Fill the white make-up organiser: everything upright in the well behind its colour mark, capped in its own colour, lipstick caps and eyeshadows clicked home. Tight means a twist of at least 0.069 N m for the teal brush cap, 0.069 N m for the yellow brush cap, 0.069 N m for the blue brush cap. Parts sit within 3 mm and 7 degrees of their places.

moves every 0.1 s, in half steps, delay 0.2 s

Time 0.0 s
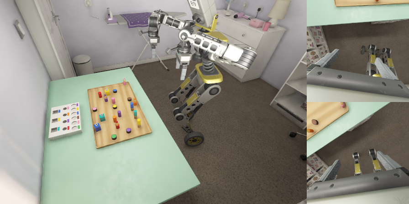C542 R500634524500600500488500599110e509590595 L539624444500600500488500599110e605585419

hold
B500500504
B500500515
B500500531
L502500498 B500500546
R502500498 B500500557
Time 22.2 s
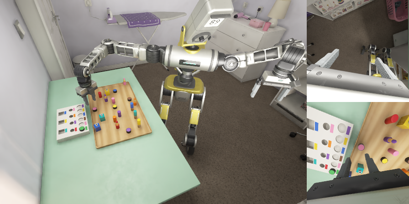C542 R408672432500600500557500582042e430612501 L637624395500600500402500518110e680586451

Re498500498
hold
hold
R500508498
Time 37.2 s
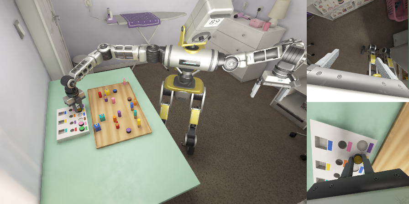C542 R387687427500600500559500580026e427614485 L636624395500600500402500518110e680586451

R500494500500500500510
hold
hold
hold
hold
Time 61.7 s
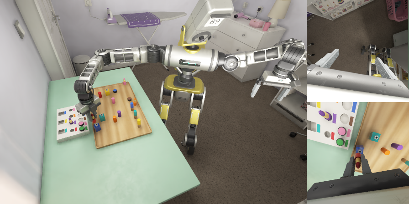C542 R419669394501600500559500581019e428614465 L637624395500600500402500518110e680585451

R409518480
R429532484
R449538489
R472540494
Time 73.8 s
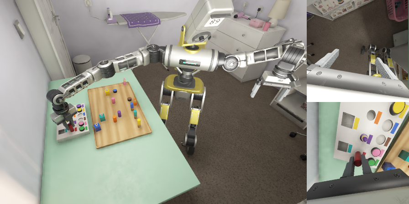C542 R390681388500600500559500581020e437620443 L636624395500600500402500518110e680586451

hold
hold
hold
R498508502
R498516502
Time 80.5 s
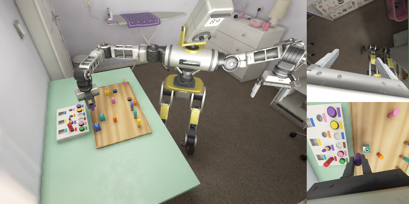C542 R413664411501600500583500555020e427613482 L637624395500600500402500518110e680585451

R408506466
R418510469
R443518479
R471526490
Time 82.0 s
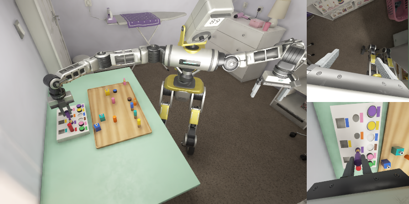C542 R384669402500600500583500555020e430614458 L637624395500600500402500518110e680585451

R500522500
R500528500
R500530500
R500526500
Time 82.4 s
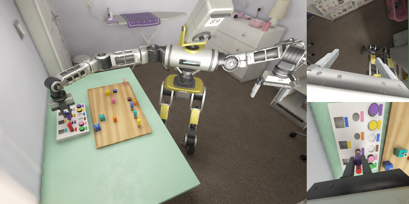C542 R384673402500600500583500555020e430616457 L637624395500600500402500518110e680585451

R500520500
R500514500
R500508500
hold
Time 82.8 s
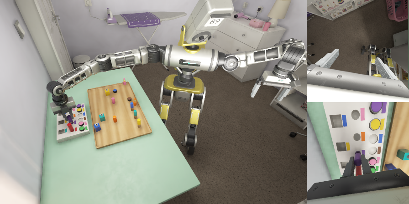C542 R384679402500600500583500555020e430618457 L637624395500600500402500518110e680585451

hold
R500514500
R500524500
R500538500
R500550500502498498500
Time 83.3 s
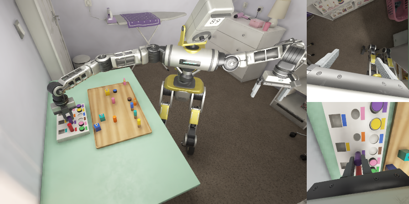C542 R384680402499600499584501555020e430618457 L637624395500600500402500518110e680585451

R500550500
hold
hold
R498522502
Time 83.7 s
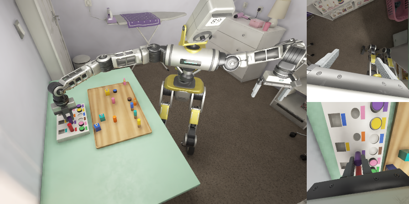C542 R384680401500600498583501555020e431619456 L638624396500600500402500518110e680585450

R498500502
R498488502
R500480502
R500482502
hold
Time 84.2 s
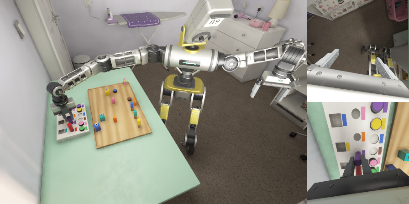C542 R384680401500600500583500556020e430618456 L636624395500600500402500518110e680586451

hold
hold
R500508500
R500516500
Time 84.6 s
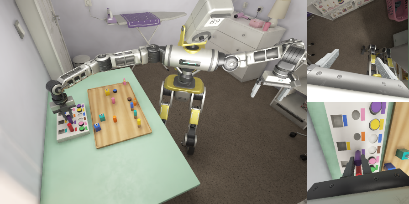C542 R384677402500600500583500556020e430617457 L637623395500600500402500518110e680585451

R500516500
R500512500500500500510
R500506500500500500509
hold
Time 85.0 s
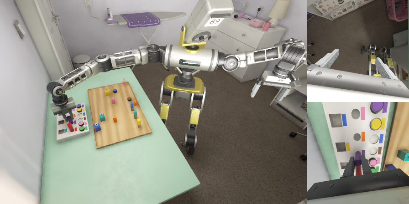C542 R384680402500600500583500556020e430618456 L637623395500600500402500518110e680585451

R500500500
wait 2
R500486500
R500470500
R504446502500502500500
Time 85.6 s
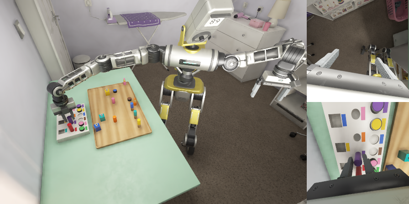C542 R384680402500600500583500556029e431618456 L637623395500600500402500518110e680585451

R511434511500506500503
R530446530500512500500
R549472551500516500500
R564488564500520500500
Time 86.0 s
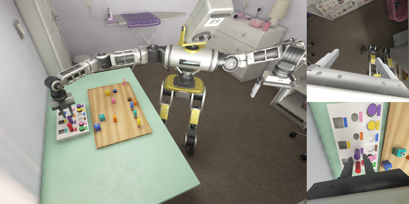C542 R385670402500600500584500554032e429615460 L637624395500600500402500518110e680585451

R572496568502522498503
R574500571502522498500
R574502571500522498500
R574502573500522498500
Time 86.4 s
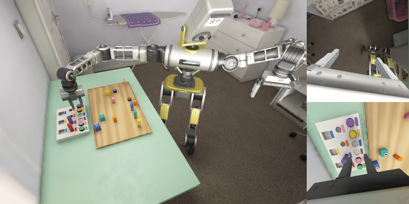C542 R398666415499600500591501542035e427613481 L637624395500600500402500518110e680585451

R576502573500522498504e517492585
R576502571500522498500e523496582
R574502571500522498500e527496578
R570504568500522498500
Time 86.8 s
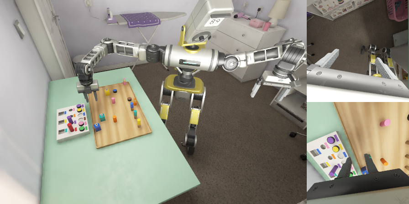C542 R413666430499600500596501527039e430610500 L637624395500600500402500518110e680585451

R564506562500520498503
R549512547502516498500
R528518528502510498500
R513516513500506498500
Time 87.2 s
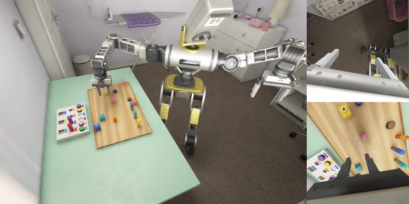C542 R429666444499600499599501511042e436609516 L637624395500600500402500518110e680585451

hold
R500500500500500500500
hold
hold
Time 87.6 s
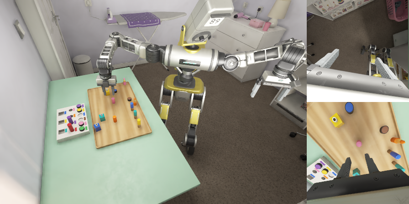C542 R433669448500600500600500506042e439608520 L637624395500600500402500518110e680585451

B496500493
B490500477
R500500504 B482501459
L498498502 B477501448
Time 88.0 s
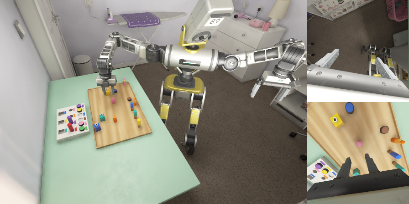C542 R432669449500600500600500506042e439608521 L636624395500600500402500519110e680585450

L498500500 B476501446
B480501453
L500500498 B487501469
L502500498
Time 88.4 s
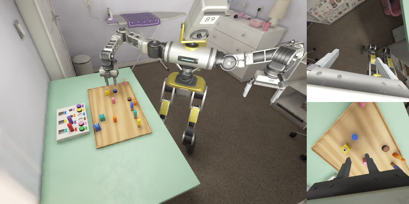C542 R431669476500600500600500492042e448608546 L625623394500600500405500532110e676585442

R500500496 L502500498
hold
hold
L500500502
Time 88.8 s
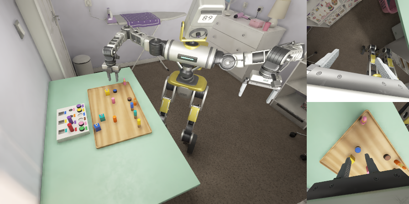C542 R432669486500600500599500486042e452608555 L621623393500600500407500538110e675585439

hold
hold
R500512500
R500524502
R498528502
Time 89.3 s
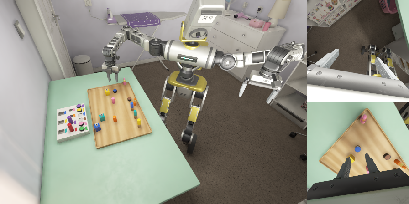C542 R432669485500600500599500487042e452608554 L621623393500600500407500537110e675585439

R498526500
R500516500
hold
R500500500
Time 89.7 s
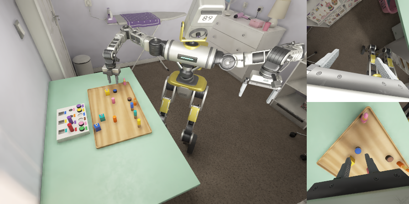C542 R432674485500600500599500487042e451608554 L621623393500600500407500537110e675585439

hold
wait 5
R500500498
hold
hold
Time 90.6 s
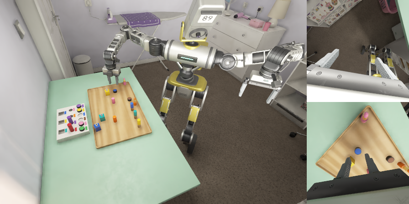C542 R432675485500600500599500487042e451607554 L621624393500600500407500537110e675585439

hold
R500508500
R502520500
R502536498
R500546498
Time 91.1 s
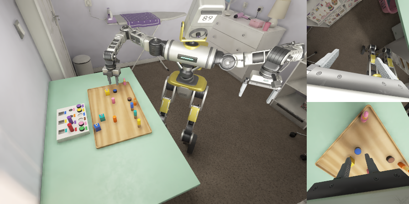C542 R432676485500600500599500486042e451607553 L621624393500600500407500537110e675585439

R500552500
R500552502
R500540500e492506494
R500524500
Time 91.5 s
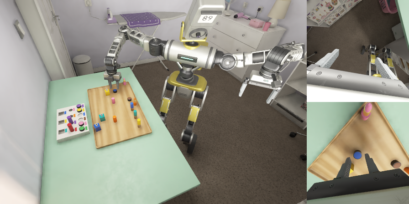C542 R432686485500600500599500487042e449607551 L621624393500600500407500537110e675585439

R500510498
hold
hold
R500500500500500502460
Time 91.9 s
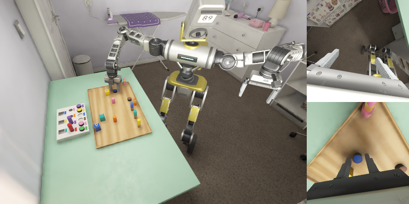C542 R432691485500600500599500487042e448608550 L621624393500600500407500537110e675585439

R500500500500500500460
R500500502500500500472
hold
R500500500
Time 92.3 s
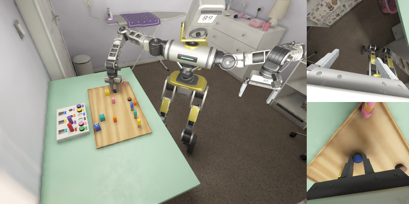C542 R432691485500600500599500486027e448608550 L621624393500600500407500537110e675585439

hold
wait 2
R500484500
R498466498
R491446483
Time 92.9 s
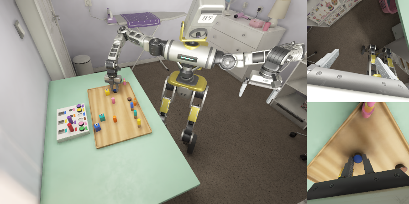C542 R432691485500600500599500486027e448608550 L621624393500600500407500537110e675585439

R480434467
R465438444
R456452425
R451468413
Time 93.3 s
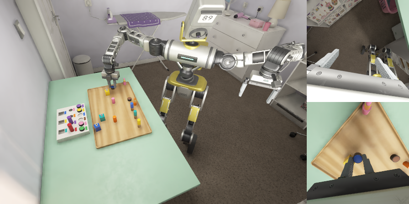C542 R429679480500600500599500486027e448608549 L621624393500600500407500537110e675585439

R449478411
R447488409
R445496409
R445500409
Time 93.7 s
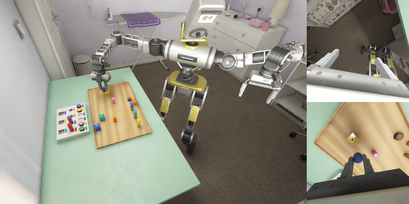C542 R418672462500600500599500486027e438611534 L621624393500600500407500537110e675585439

R445502409
R445500409e488506397
R445502409e496498394
R445504409e507504386
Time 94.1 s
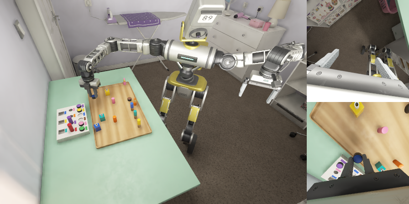C542 R406672442501600500599499486027e432614512 L621623393500600500407500537110e675585439

R445512413e516510375
R452532425
R463550442
R478552469
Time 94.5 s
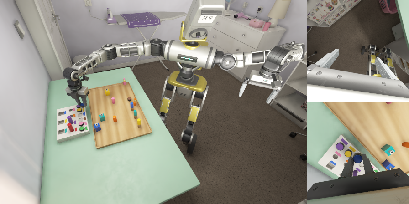C542 R395674423501600500599499486027e432615487 L621624393500600500407500537110e675585439

R491540491
R496522502
hold
hold
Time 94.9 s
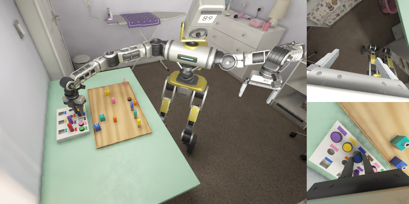C542 R392683417500600500599500486027e438619472 L621623393500600500407500537110e675585439

hold
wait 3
R498502502
R498506504
R500512502
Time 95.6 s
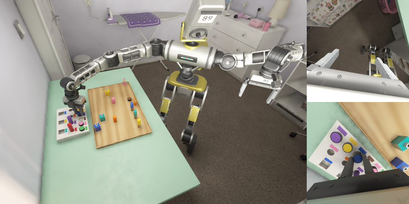C542 R391683417500600500599500486027e438620472 L621624393500600500407500537110e675585439

R500516500
hold
hold
hold
